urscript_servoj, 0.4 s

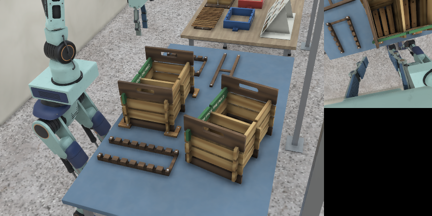R joints -74 4 -27 105 2 70 45, 304 299 1144, 1 1 -100, 2 -100 -1, 70. Torso joints 373. Base. Camera 1044 -1219 1944, -32 72 -61, 93 35 -7
servoj([-1.2839, 0.0775, -0.4760, 1.8277, 0.0310, 1.2304, 0.7842])
rq_move(126)
set_torso([0.373])
set_base([0.000, 0.000, 0.0000])

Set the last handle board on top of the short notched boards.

halt
